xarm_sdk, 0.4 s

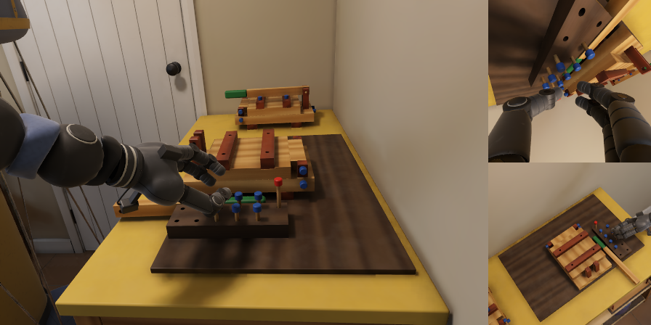R 624 -444 123, 67 53 -52, -30 84 46, 23, tips 0 -24 177, 15 22 178, -15 22 178. Base. Camera 605 -980 394, 12 91 -40, 98 -17 -8
arm.set_servo_cartesian([624.5, -443.7, 122.6, 138.2, 46.0, 166.9])
arm.set_gripper_position(129)
arm.move_thumb(0.0, -23.6, 176.6)
arm.move_index(15.2, 22.2, 177.8)
arm.move_middle(-15.2, 21.8, 177.7)
base.move(0.0, 0.0, 0.0)

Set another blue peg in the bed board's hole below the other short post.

arm.set_servo_cartesian([616.2, -447.5, 102.5, 135.4, 49.1, 164.8])
arm.set_gripper_position(132)
arm.move_thumb(0.0, -24.0, 176.2)
arm.move_index(15.2, 22.5, 177.9)
arm.move_middle(-15.2, 22.2, 177.8)
